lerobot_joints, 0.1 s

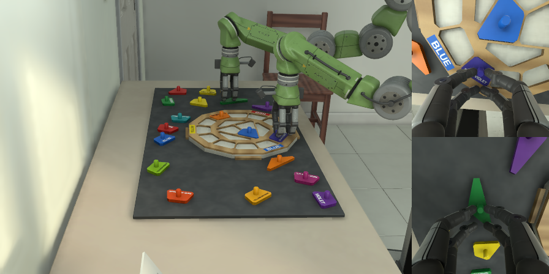R joints 5 19 48 39 130 134 21, 607 -240 35, 0 0 -100, -24 97 0, 12, tips 18 -13 146, 18 14 146, -18 13 147, -18 -13 147. L joints -22 -35 84 64 119 149 -113, 406 67 45, 0 0 -100, 28 -96 0, 11, tips 18 14 146, 18 -13 146, -18 -8 144, -18 7 144. Torso joints 641. Base. Camera 430 1423 632, 14 -90 -42, -99 -16 2
{"right_j1.pos": 4.6, "right_j2.pos": 18.7, "right_j3.pos": 48.3, "right_j4.pos": 38.8, "right_j5.pos": 130.2, "right_j6.pos": 134.1, "right_j7.pos": 21.5, "right_grip.pos": 9, "right_thumb_x.pos": 18.4, "right_thumb_y.pos": -13.4, "right_thumb_z.pos": 146.4, "right_index_x.pos": 18.4, "right_index_y.pos": 14.3, "right_index_z.pos": 146.5, "right_middle_x.pos": -18.4, "right_middle_y.pos": 13.1, "right_middle_z.pos": 147.0, "right_ring_x.pos": -18.4, "right_ring_y.pos": -12.8, "right_ring_z.pos": 146.6, "left_j1.pos": -22.0, "left_j2.pos": -35.1, "left_j3.pos": 84.5, "left_j4.pos": 63.8, "left_j5.pos": 118.9, "left_j6.pos": 148.9, "left_j7.pos": -112.7, "left_grip.pos": 9, "left_thumb_x.pos": 18.4, "left_thumb_y.pos": 13.9, "left_thumb_z.pos": 145.9, "left_index_x.pos": 18.4, "left_index_y.pos": -13.4, "left_index_z.pos": 146.0, "left_middle_x.pos": -18.4, "left_middle_y.pos": -7.7, "left_middle_z.pos": 144.2, "left_ring_x.pos": -18.4, "left_ring_y.pos": 7.0, "left_ring_z.pos": 143.7, "t1.pos": 640.6, "forward.pos": 0.0, "left.pos": 0.0, "turn_left.pos": 0.0}

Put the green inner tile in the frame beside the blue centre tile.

{"right_j1.pos": 4.6, "right_j2.pos": 18.7, "right_j3.pos": 48.3, "right_j4.pos": 38.9, "right_j5.pos": 130.1, "right_j6.pos": 134.1, "right_j7.pos": 21.5, "right_grip.pos": 0, "right_thumb_x.pos": 18.4, "right_thumb_y.pos": 1.6, "right_thumb_z.pos": 139.4, "right_index_x.pos": 18.4, "right_index_y.pos": -7.7, "right_index_z.pos": 136.5, "right_middle_x.pos": -18.4, "right_middle_y.pos": -8.9, "right_middle_z.pos": 136.0, "right_ring_x.pos": -18.4, "right_ring_y.pos": 9.2, "right_ring_z.pos": 135.6, "left_j1.pos": -22.1, "left_j2.pos": -35.4, "left_j3.pos": 84.9, "left_j4.pos": 63.7, "left_j5.pos": 118.7, "left_j6.pos": 149.2, "left_j7.pos": -112.9, "left_grip.pos": 16, "left_thumb_x.pos": 18.4, "left_thumb_y.pos": 19.9, "left_thumb_z.pos": 145.9, "left_index_x.pos": 18.4, "left_index_y.pos": -19.4, "left_index_z.pos": 146.0, "left_middle_x.pos": -18.4, "left_middle_y.pos": -14.7, "left_middle_z.pos": 145.2, "left_ring_x.pos": -18.4, "left_ring_y.pos": 14.1, "left_ring_z.pos": 144.7, "t1.pos": 640.6, "forward.pos": 0.1, "left.pos": 0.0, "turn_left.pos": 0.0}
